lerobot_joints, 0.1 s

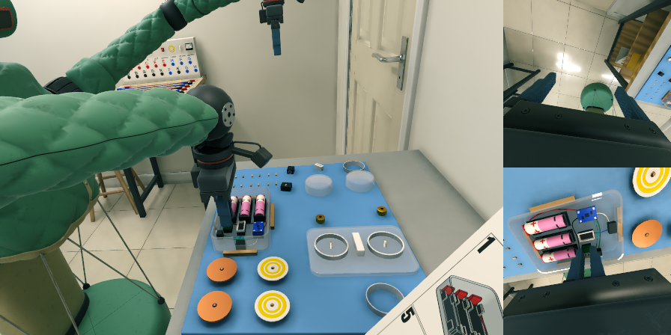R joints 123 52 -120 124 -75 77 66, 631 -225 44, 0 0 -100, -3 -100 0, 12. L joints 127 52 -109 97 113 -98 43, 762 339 259, 0 0 -100, 0 -100 0, 110. Torso joints 451. Base. Camera 738 -693 402, -9 87 -48, 99 4 -11
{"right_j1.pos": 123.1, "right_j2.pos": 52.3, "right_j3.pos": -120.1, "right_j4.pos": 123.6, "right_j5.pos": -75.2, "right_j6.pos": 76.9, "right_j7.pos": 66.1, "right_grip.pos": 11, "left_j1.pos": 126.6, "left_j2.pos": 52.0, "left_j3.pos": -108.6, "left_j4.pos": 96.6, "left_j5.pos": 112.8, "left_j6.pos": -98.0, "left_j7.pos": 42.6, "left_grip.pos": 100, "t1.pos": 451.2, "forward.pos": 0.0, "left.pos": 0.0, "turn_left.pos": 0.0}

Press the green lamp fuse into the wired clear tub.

{"right_j1.pos": 122.7, "right_j2.pos": 52.3, "right_j3.pos": -120.2, "right_j4.pos": 123.7, "right_j5.pos": -75.6, "right_j6.pos": 76.6, "right_j7.pos": 66.3, "right_grip.pos": 0, "left_j1.pos": 126.6, "left_j2.pos": 51.9, "left_j3.pos": -108.6, "left_j4.pos": 96.6, "left_j5.pos": 112.8, "left_j6.pos": -98.0, "left_j7.pos": 42.6, "left_grip.pos": 100, "t1.pos": 451.1, "forward.pos": 0.0, "left.pos": 0.0, "turn_left.pos": 0.0}
